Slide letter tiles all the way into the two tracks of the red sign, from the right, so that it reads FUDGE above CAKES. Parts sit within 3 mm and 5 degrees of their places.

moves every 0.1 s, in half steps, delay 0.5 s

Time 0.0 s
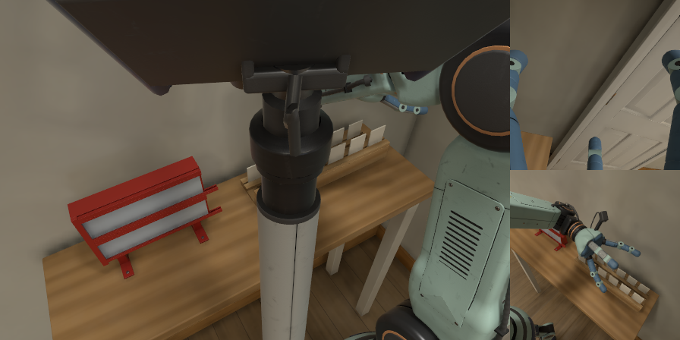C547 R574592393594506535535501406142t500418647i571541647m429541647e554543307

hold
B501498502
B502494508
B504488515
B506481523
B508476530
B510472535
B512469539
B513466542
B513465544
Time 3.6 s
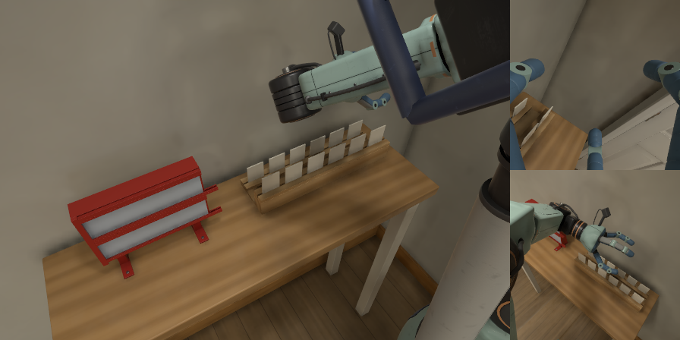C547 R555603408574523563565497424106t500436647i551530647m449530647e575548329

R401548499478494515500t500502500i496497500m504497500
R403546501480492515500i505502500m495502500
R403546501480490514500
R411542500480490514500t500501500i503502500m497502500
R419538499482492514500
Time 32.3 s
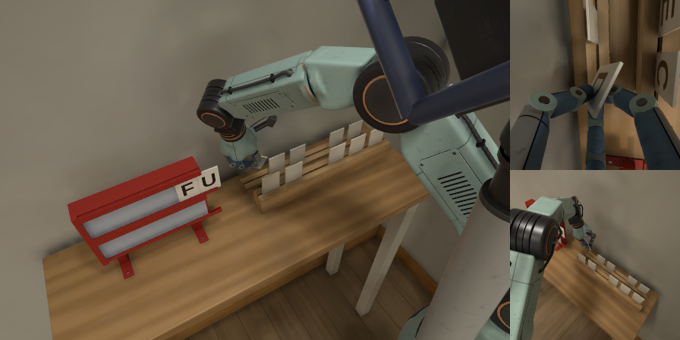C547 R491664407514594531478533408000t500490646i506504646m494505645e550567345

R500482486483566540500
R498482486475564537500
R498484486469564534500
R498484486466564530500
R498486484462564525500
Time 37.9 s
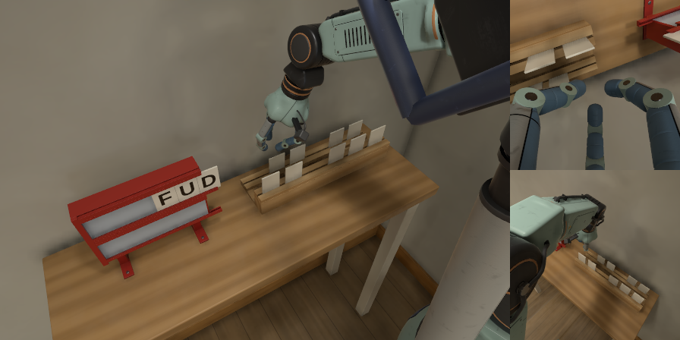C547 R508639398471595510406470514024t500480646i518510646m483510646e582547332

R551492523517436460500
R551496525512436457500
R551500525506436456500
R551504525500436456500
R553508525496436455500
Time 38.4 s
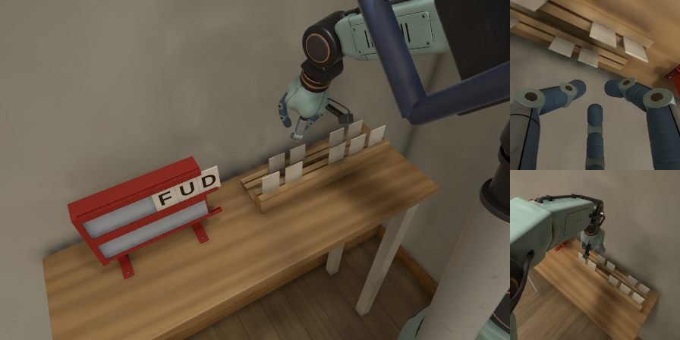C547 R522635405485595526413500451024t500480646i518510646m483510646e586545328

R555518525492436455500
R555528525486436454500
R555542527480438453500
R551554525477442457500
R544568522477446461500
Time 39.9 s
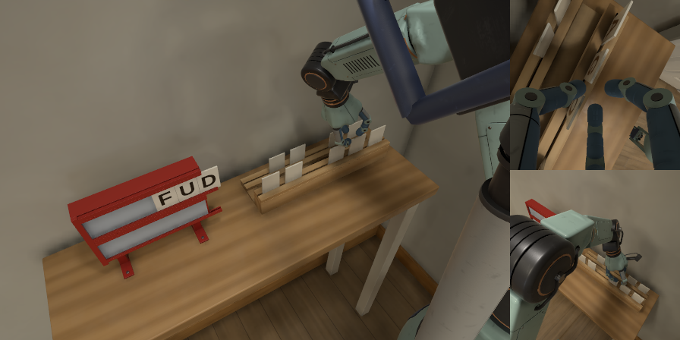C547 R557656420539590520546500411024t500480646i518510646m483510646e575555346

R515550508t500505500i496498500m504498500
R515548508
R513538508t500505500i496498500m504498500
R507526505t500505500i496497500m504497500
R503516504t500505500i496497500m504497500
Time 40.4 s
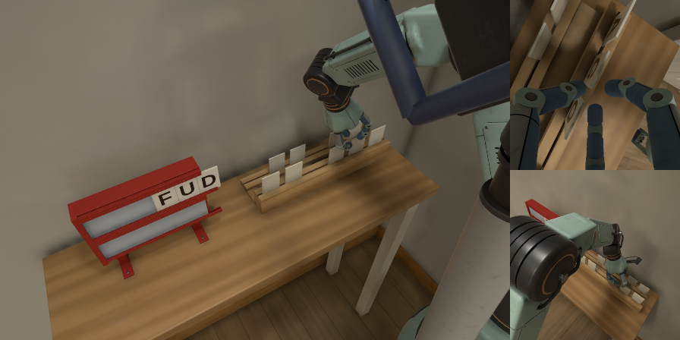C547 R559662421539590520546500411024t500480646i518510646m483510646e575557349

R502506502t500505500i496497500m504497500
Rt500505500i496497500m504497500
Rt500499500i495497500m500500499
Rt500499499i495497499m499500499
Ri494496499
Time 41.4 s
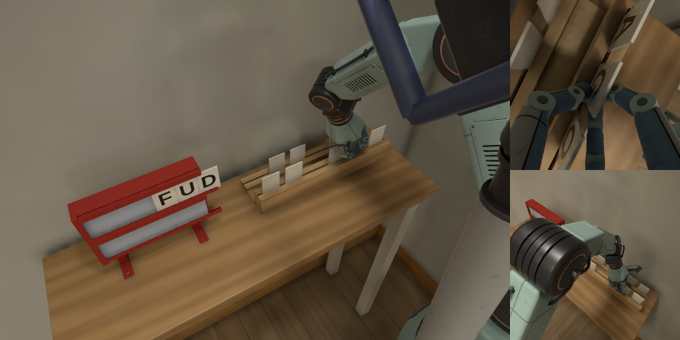C547 R562672423539590520546500411006t500488647i507505647m489506646e573560353

R500428500i485488488m514489490
R498432500504504503500t500515492
R494448497507512507500
R471460488514524518500
R449466475521538527500i486487489
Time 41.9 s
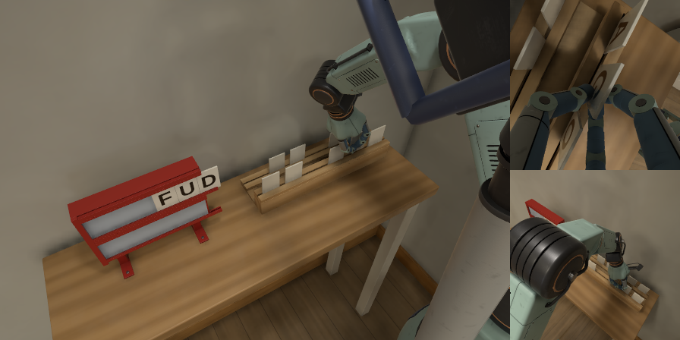C547 R562664423539590520546500411000t500491646i505505646m494505645e575557350

R438474468524550535500
R436484467523558541500
R441492472521560543500m513488490
R447494473516560545500
R451494475512562546500
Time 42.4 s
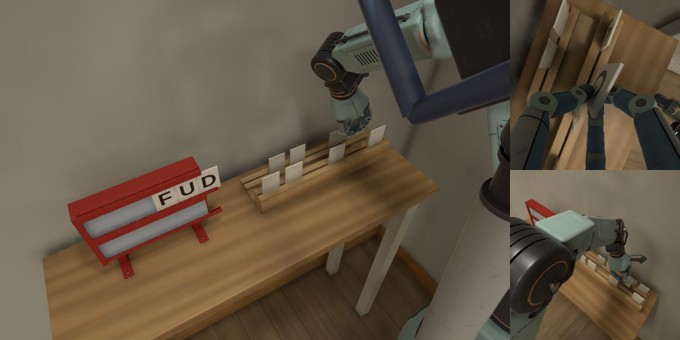C547 R556650420531592524530515406000t500491646i505504646m494505645e579552342

R451496475506564545500i487486488
R453496476500564544500
R455498478496564546500
R455498478492564543500
R455498478487566541500t500516491i487486489m512488490
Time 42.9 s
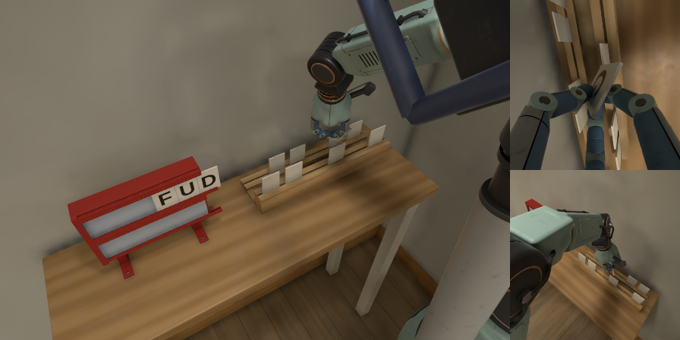C547 R539648413508595530466531411000t500490647i505504646m494504645e583548334

R454498480479564538500
R454500480475564535500
R454500480470564530500
R455498478466564528500
R453498478462564525500
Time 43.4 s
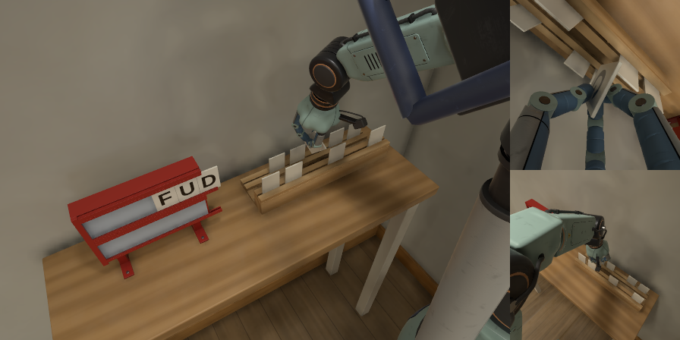C547 R526647406488595528414504449000t500490647i506504646m494504645e584547331

R453500478459562521500
R449500477455560516500i488486490m511487491
R447502477454560512500
R441502474451560508500
R435502471449558503500
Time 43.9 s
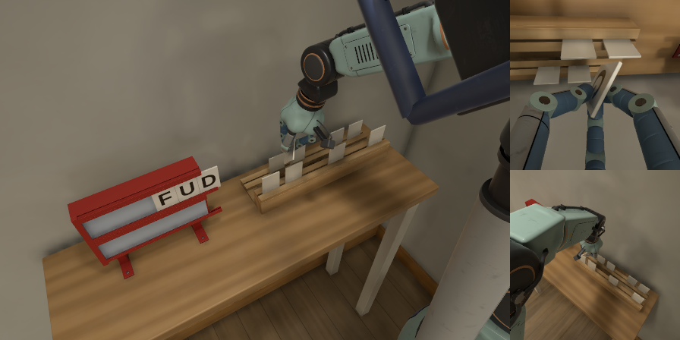C547 R513647400474596513405472511000t500490647i506504646m494504645e581548334

R431502469454552500500
R432502467458546496500
R445500473472530498500i489486490m510487491
R464500481484516500500
R483500490
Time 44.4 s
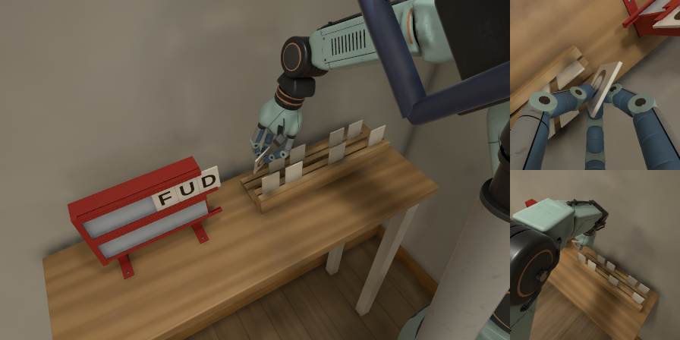C547 R497647393465593489431483571000t500490647i506504646m494504645e573553341

R496500497498502500500
hold
hold
R492500497498500500500
R485500494496502499500t501517490i490485490m509487491
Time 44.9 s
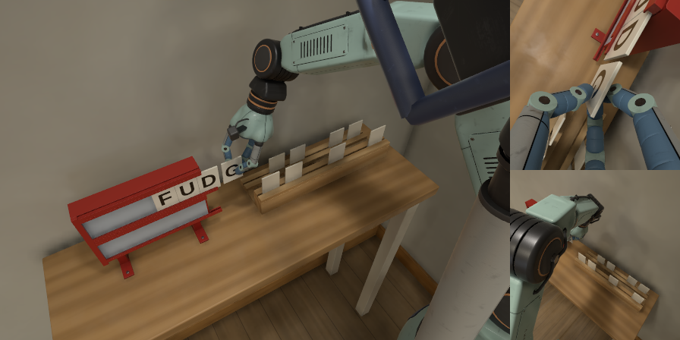C547 R485647386463590477451502587000t500490647i506504646m494504645e566558345

R479500491
R479500491
R477502489
R474506486
R472504486502500498500
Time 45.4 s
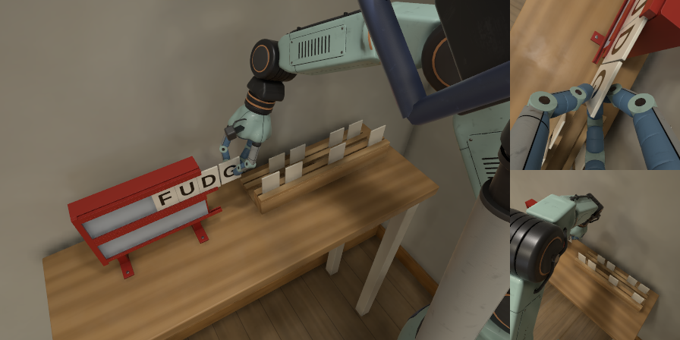C547 R483647385463590476452504588000t500490647i506503646m494504645e565558345

R474502484
R478502487
R481500489
R489500492m508486492
Rt500517491i483490487m516491489
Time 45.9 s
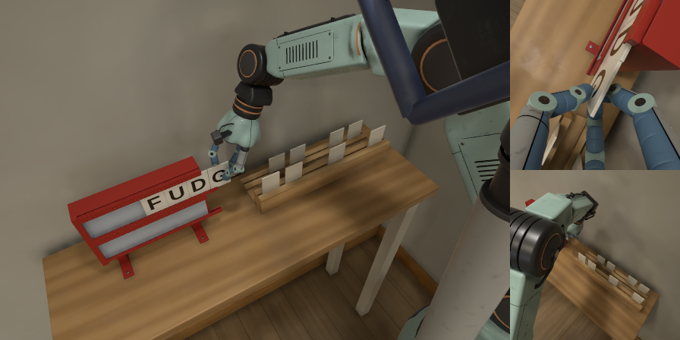C547 R477648382464590476452504588000t500490647i506503646m494503645e561560345

hold
R500500500
Rt500512494i487491491m512492492
Rt500504498i496497497m504497497
R500498500t500499500i501500500m499500500
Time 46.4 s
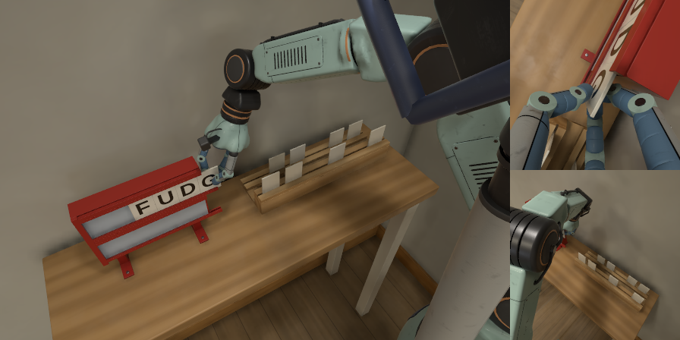C547 R473648380464590477452504588000t500490647i506504646m494504645e559561345

Rt500497500i503501500m497501500
Rt500495500i504502500m496502500
Rt500494500i507503500m494502501
R500500502t500496499i507503500m495502501
Rm496502501
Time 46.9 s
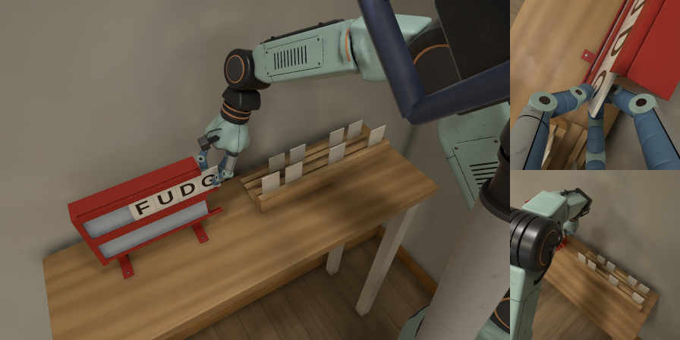C547 R473648380464590477452504588003t500489647i506505646m493505645e559561345

R503500504t500497500i506502501m495503501
R509500507i506502501
R517498510i505502501
R532496518504494501500i501501500
R545492524512486502500
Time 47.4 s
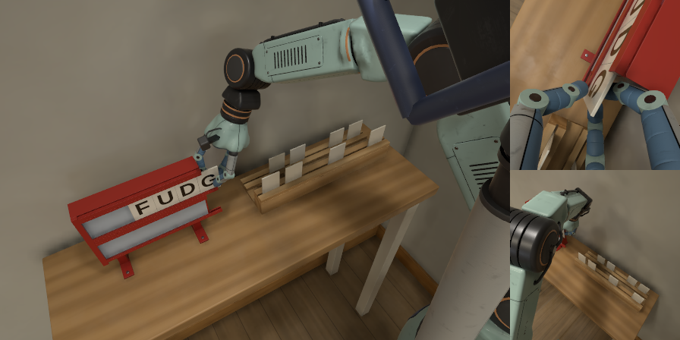C547 R473648380464590477452504588016t500483646i512508646m487508646e559561345

R551484525528470504500
R550478521542454504500
R542476516546446500500
R537476513549442498500
R531478512547442494500
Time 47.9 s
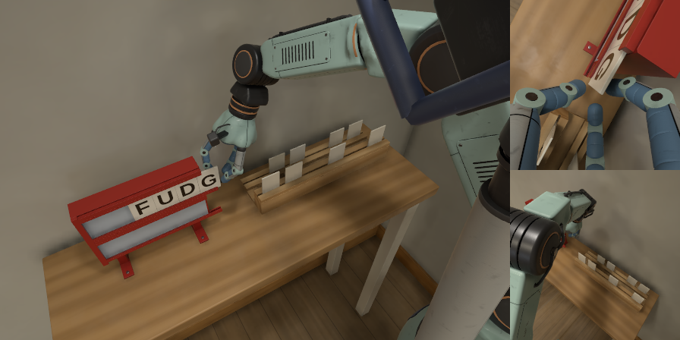C547 R479647384464591479448500586024t500480647i518510647m483510647e563559345

R529480510546440490500
R527480508542440485500
R525480507541440483500
R525482507537438479500
R525484509534438474500
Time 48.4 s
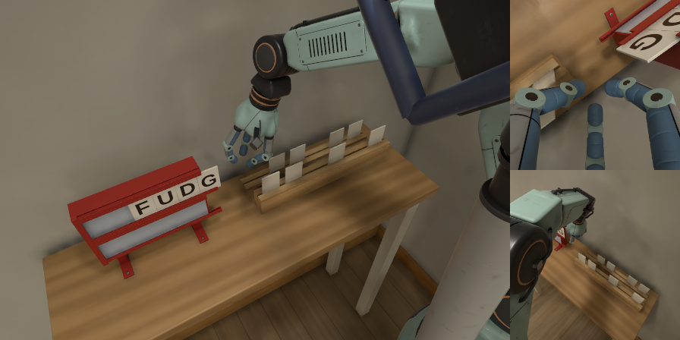C547 R491641390469595501415472544024t500480647i518510647m483510647e572551336

R525484509528438469500
R527486510525438467500
R527490510521438466500
R527496510517436462500
R527504510511436459500
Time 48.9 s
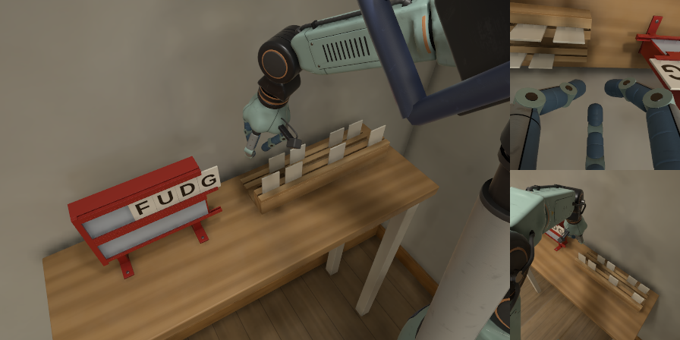C547 R498636392479596521403484480024t500480647i518510647m483510647e577548331

R525514509505436458500
R521522507500438458500
R516528504496440457500
R512534504492440457500
R508538503486438456500
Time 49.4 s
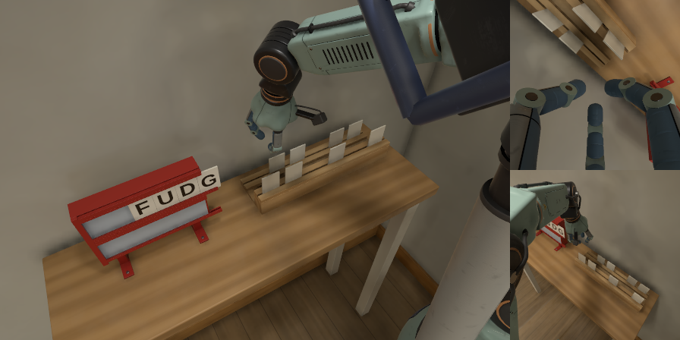C547 R506634395496595530433520429024t500480647i518510647m483510647e577548330

R504542501481440457500
R502546502479442459500
R502550500477448463500
R500550500476454467500
R500542500483466478500
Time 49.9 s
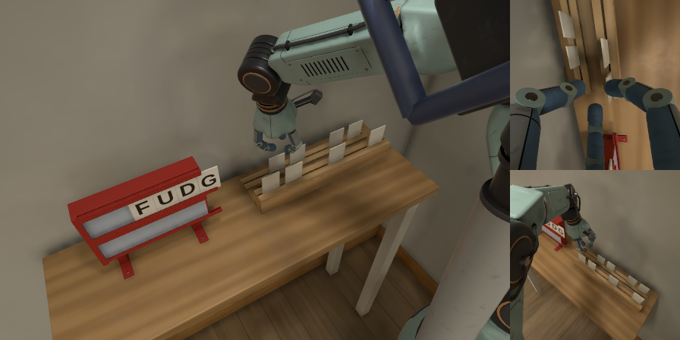C547 R511642397518594528494529405024t500480647i518510647m483510647e568552335

R500532500488478486500
R500516498
R500504500498498498500
hold
hold
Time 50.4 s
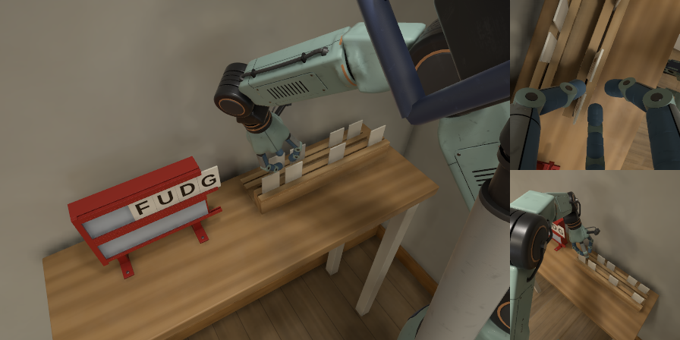C547 R511654397537591521542504409024t500480647i518510647m483510647e556561341

R504518503
R509538505
R515550508500498500500
R515552508t500506500i496497500m505497500
R515546508
R513538508t500506500i496497500m505497500
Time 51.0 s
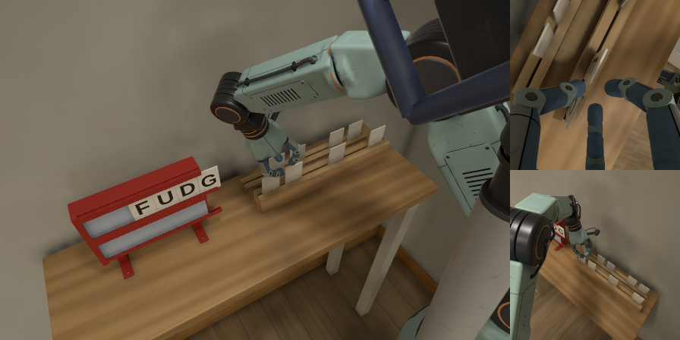C547 R512656397539590520546500411024t500480647i518510647m483510647e554563343

R509526507t500506500i495498500m505497500
R503516506t500505500i495498500m505497500
Rt500506500i495498500m505497500
Rt500501499i495497499m501499499
Rt500500499i495496499
